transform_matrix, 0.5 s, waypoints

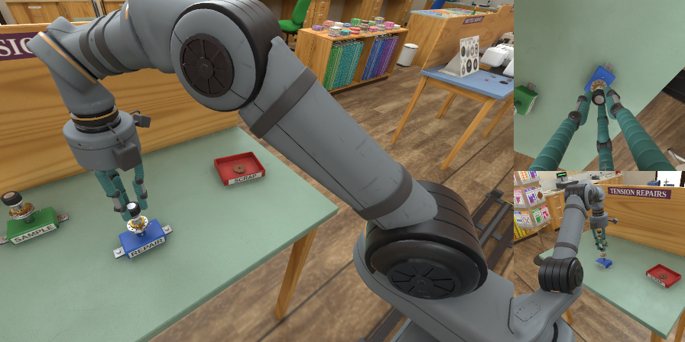R 619 273 987, 0 0 -100, -23 -97 0, 29. Base. Camera 200 292 1400, 58 -49 -65, -59 -80 7
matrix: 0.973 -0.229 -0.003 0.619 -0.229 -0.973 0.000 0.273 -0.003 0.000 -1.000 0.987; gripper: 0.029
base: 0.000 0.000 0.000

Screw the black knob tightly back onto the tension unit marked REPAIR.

matrix: 0.972 -0.235 -0.002 0.619 -0.235 -0.972 0.005 0.273 -0.003 -0.004 -1.000 0.984; gripper: 0.019
base: 0.000 0.001 0.000
